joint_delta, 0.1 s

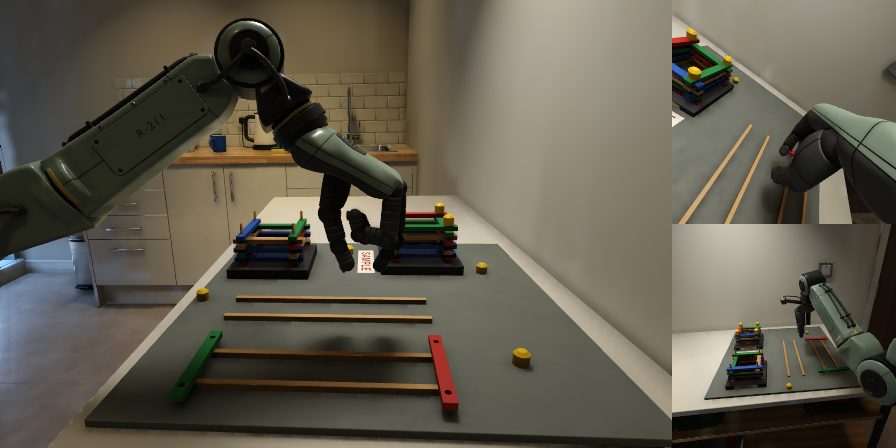R joints -15 17 107 -14 -90 19, 649 121 106, -1 0 -100, 99 -14 -1, 10, tips 19 36 149, 21 77 150, 8 52 89, -13 48 80. Torso joints 690. Base. Camera 605 -366 284, 2 96 -26, 100 -3 -2

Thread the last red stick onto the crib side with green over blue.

R553518452527543463500t500500500i500499500m500500500r500500500 B500500500
